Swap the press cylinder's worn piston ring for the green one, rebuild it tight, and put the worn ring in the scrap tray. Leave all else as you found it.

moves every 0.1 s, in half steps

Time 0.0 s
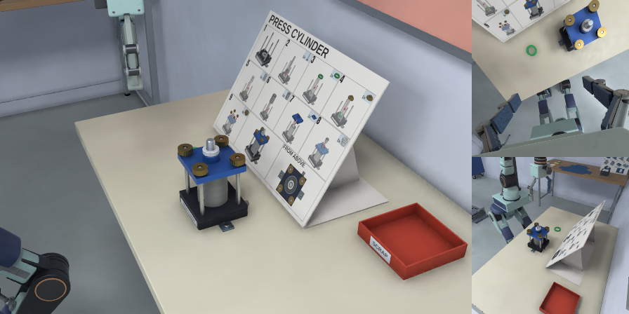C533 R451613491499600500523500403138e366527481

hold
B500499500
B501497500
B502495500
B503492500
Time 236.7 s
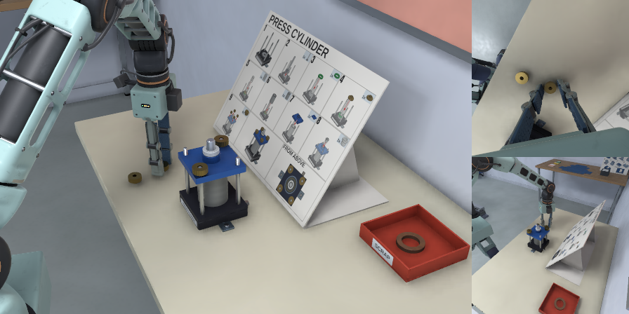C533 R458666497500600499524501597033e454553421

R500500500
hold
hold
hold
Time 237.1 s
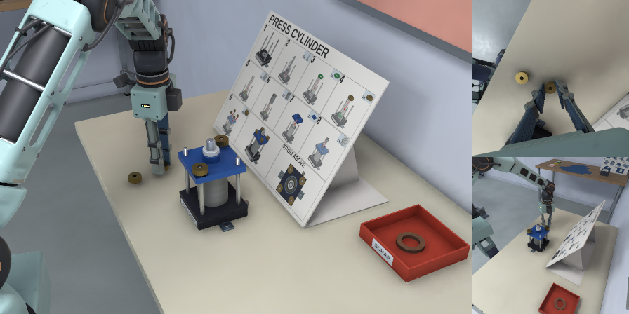C533 R458666497500600499524501597027e455553421

R500498500
R500484500500494500500
R500468500500486500500
R503448497500478500500
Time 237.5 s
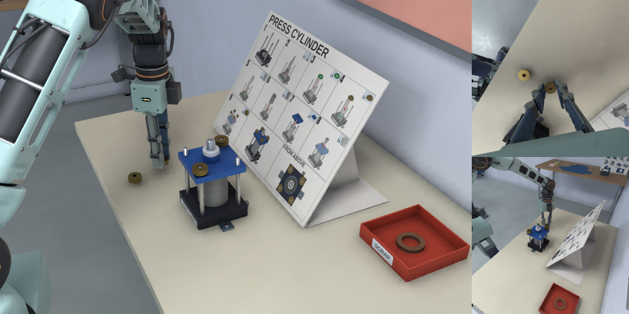C533 R459662497500600499517501599027e454552419

R503436494500472500500
R505430489500470500500
R510430481499470501500
R514434474499470501500
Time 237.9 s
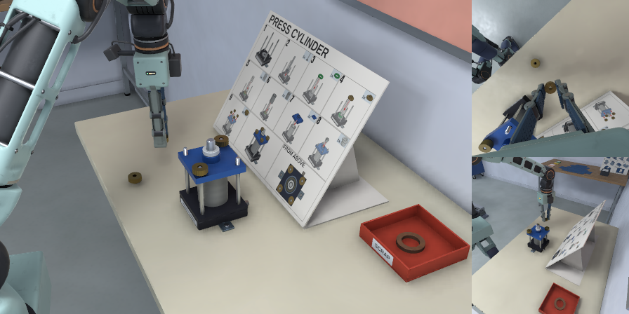C533 R460648494500600500497500600027e454546413

R518440467499470501500
R521446461500470500500
R525450457500470500500
R526456450499470501500
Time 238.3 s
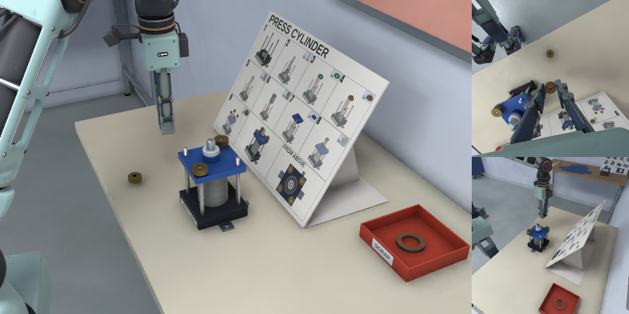C533 R465635485500600500471500596027e453541403

R530462446499468501500
R531470441499468501500
R531478441499470501500
R530492446499472499500
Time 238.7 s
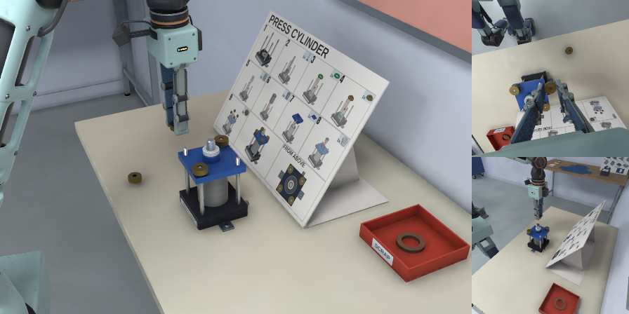C533 R472629473499600500449499586027e451536392

R526506453499474499500
R515518470500482500500
R505522489
R501514499
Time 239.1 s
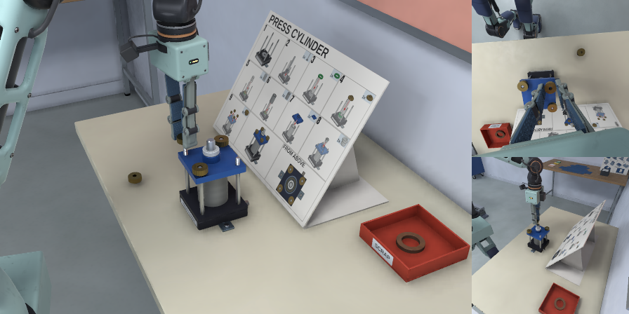C533 R475632467499600500440499580027e450535387

hold
hold
hold
R500512500
R499522499
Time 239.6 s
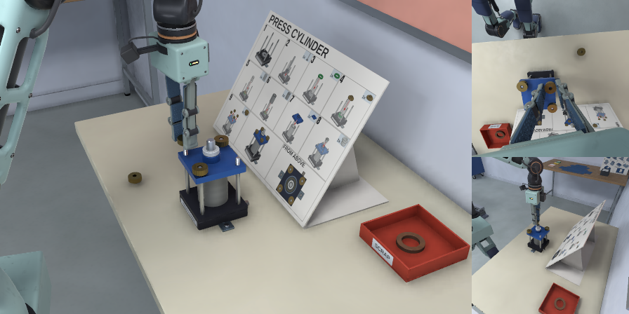C533 R475633467499600500441499580027e450535388

R500524500
R500516500
R500508500
hold
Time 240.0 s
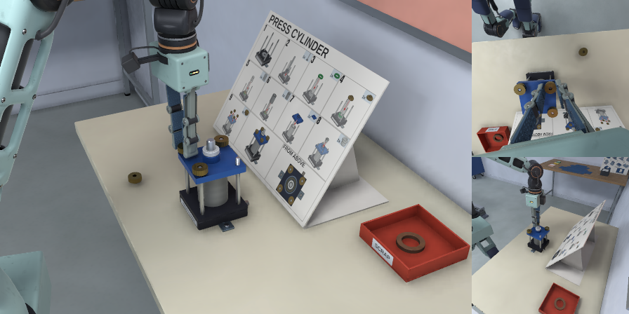C533 R475637467499600500441499580027e452535388

hold
R500504500500550500500
R500504500500600500500
R501504499500618500500
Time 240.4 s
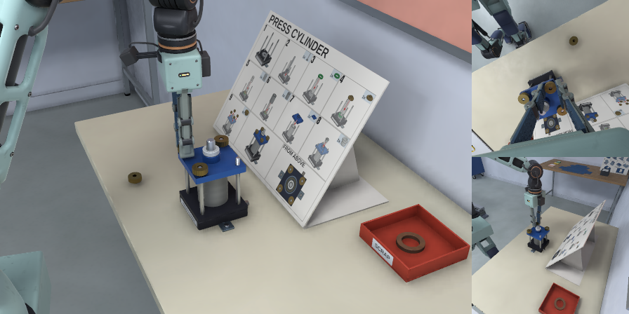C533 R475637467499600500484500599027e450535389

R501504499500620500500
R501504499500618500500
R501504499500620500500
R500504497500620500500
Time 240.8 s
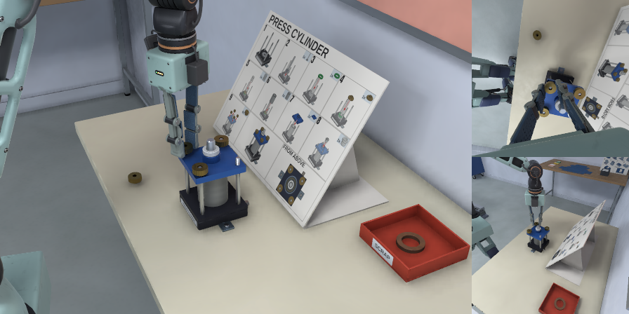C533 R475637467499600500566500575027e445534392

R500504497500620500500
R500504497500620500500
R500504497500620500500
R500504497500620500500
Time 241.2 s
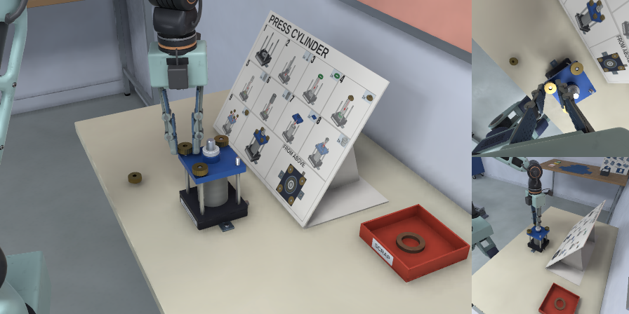C533 R475637467500600500600500494027e442533393

R500504497500618500500
R500504497499618501500
R500504497499620501500
R500504497500620500500
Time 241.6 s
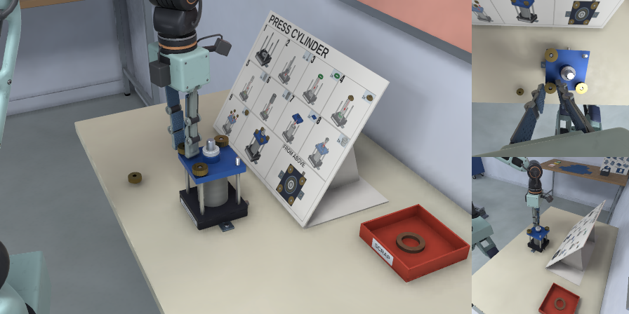C533 R475637467500600500559500419027e439533395

R500504497500620500500
R500504497500620500500
R500504497500620500500
R499504499500620500500
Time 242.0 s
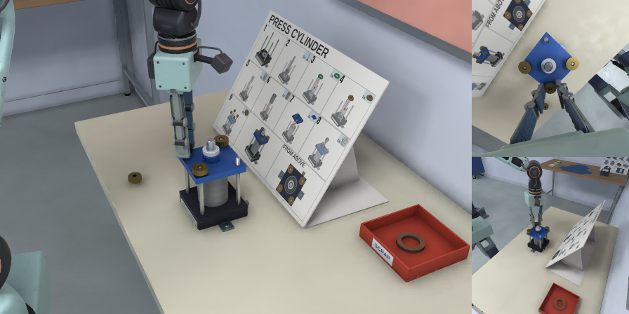C533 R475637467500600499474499404027e437533396

R499504499500620500500
R499504499500620500500
R499504499500612500510
R499504499500570500507
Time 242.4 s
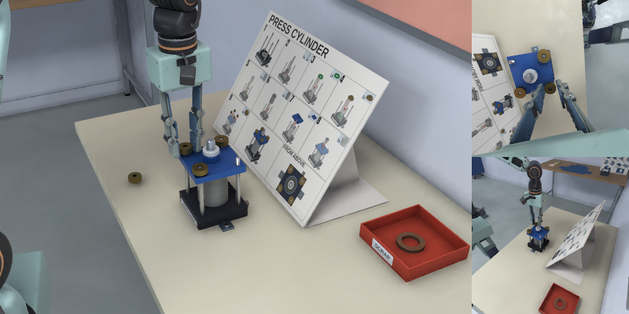C533 R475638467499600499411499454034e435533398

R500500500501524499500
hold
R500500500500492500500
R500500500500450500500
